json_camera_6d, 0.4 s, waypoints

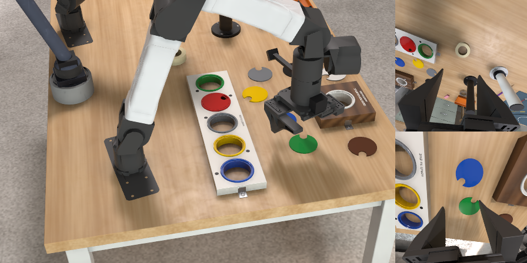R 191 -22 1306, 4 77 64, 85 -36 38, 75. L -76 -325 1487, 19 79 59, -30 -52 80, 75. Camera 889, -5 -76 -65
{"right": {"position": [0.191, -0.022, 1.306], "rotation": [-0.522, -0.532, 0.667, 0.852, -0.362, 0.378], "gripper": 0.075}, "left": {"position": [-0.076, -0.325, 1.487], "rotation": [-0.935, 0.329, -0.134, -0.298, -0.523, 0.798], "gripper": 0.075}}

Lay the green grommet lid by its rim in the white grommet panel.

{"right": {"position": [0.215, 0.008, 1.304], "rotation": [-0.235, -0.628, 0.742, 0.972, -0.151, 0.180], "gripper": 0.074}, "left": {"position": [-0.076, -0.325, 1.487], "rotation": [-0.935, 0.328, -0.133, -0.297, -0.524, 0.798], "gripper": 0.075}}
